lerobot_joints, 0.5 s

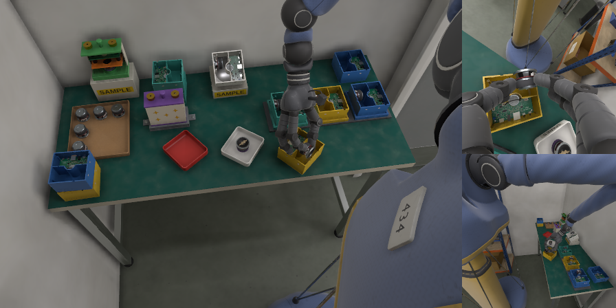R joints 15 94 -64 121 -45 19 54, 262 -465 104, -24 57 -78, 61 72 34, 40, tips 0 -49 176, 15 1 170, -15 27 178. Torso joints 892. Base. Camera 286 126 980, 15 -50 -85, -96 -27 -1
{"j1.pos": 14.9, "j2.pos": 94.1, "j3.pos": -64.4, "j4.pos": 120.7, "j5.pos": -45.4, "j6.pos": 18.9, "j7.pos": 53.8, "grip.pos": 27, "thumb_x.pos": 0.0, "thumb_y.pos": -49.1, "thumb_z.pos": 176.1, "index_x.pos": 15.2, "index_y.pos": 0.7, "index_z.pos": 169.7, "middle_x.pos": -15.2, "middle_y.pos": 26.9, "middle_z.pos": 178.4, "t1.pos": 891.8, "forward.pos": 0.0, "left.pos": 0.0, "turn_left.pos": 0.0}

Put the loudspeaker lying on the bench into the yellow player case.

{"j1.pos": 14.0, "j2.pos": 92.4, "j3.pos": -65.0, "j4.pos": 119.3, "j5.pos": -44.7, "j6.pos": 17.8, "j7.pos": 52.9, "grip.pos": 17, "thumb_x.pos": 0.0, "thumb_y.pos": -41.7, "thumb_z.pos": 175.7, "index_x.pos": 15.2, "index_y.pos": -8.5, "index_z.pos": 164.5, "middle_x.pos": -15.2, "middle_y.pos": 26.8, "middle_z.pos": 178.4, "t1.pos": 891.8, "forward.pos": 0.0, "left.pos": 0.0, "turn_left.pos": 0.0}
